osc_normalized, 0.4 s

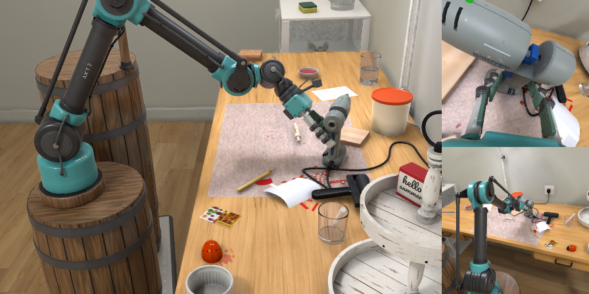R 341 741 74, 48 59 -65, 86 -48 19, 57. Camera 1540 304 733, -88 9 -47, 12 99 -5

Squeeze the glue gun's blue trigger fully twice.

[-0.026, 0.022, -0.014, 0.002, -0.004, 0.003, -0.49]
